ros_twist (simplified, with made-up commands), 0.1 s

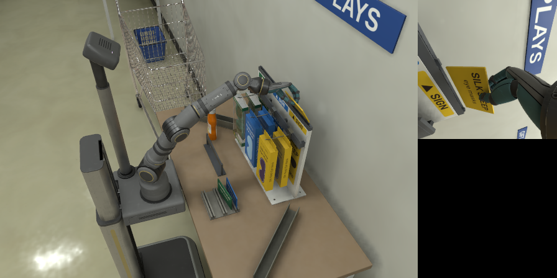R 637 -110 516, 49 -56 -67, 83 5 56, 0, tips 12 33 105, 19 46 105, 5 46 105. Base. Camera 45 -1083 1344, 18 71 -68, 96 -27 -3

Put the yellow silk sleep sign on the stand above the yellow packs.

twist: {linear: {x: 0.003, y: 0.003, z: -0.021}, angular: {x: 0.04, y: 0.07, z: -0.02}}
gripper: {position: 0.000}
thumb: {thumb_x: 0.000, thumb_y: 0.000, thumb_z: 0.000}
index: {index_x: 0.000, index_y: 0.000, index_z: 0.000}
middle: {middle_x: 0.000, middle_y: 0.000, middle_z: 0.000}
cmd_vel: {linear: {x: 0.000, y: 0.000}, angular: {z: 0.00}}
